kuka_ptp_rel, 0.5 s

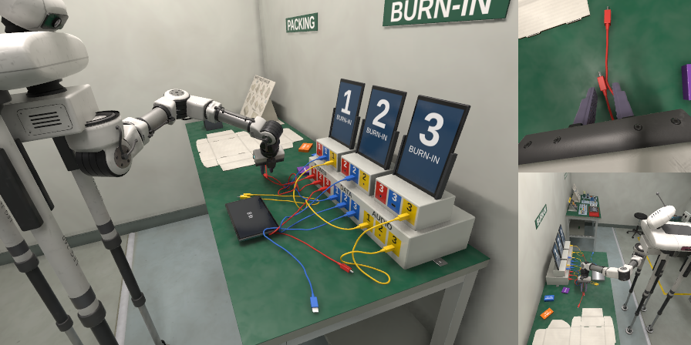R joints -60 99 106 103 -73 -92 -132, 735 205 40, 1 50 -87, 100 -4 -1, 26. Torso joints 609. Base. Camera 456 -784 546, 22 87 -45, 95 -29 -10

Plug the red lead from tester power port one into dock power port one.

PTP_REL {A1 5.56, A2 -3.30, A3 0.60, A4 -8.53, A5 -0.18, A6 -1.69, A7 -2.70}
